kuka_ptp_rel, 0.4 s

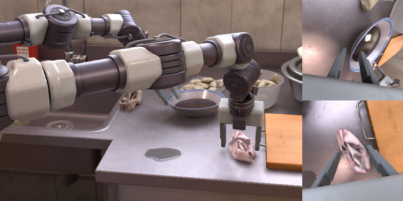R joints 90 6 -105 21 -67 21 71, 737 -156 20, 24 20 -95, 64 -77 0, 78. L joints 90 14 -119 23 -41 48 155, 765 174 33, 29 -50 -82, 41 -71 58, 36. Torso joints 686. Camera -139 -1018 627, 53 77 -37, 82 -57 -2

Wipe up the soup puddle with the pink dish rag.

R: PTP_REL {A1 0.06, A2 -0.28, A3 -0.90, A4 -0.44, A5 0.09, A6 0.90, A7 0.10}
R: GRIP(38.0)
L: PTP_REL {A1 -0.01, A2 0.12, A3 0.48, A4 0.24, A5 -0.43, A6 -0.53, A7 0.04}
L: GRIP(0.7)
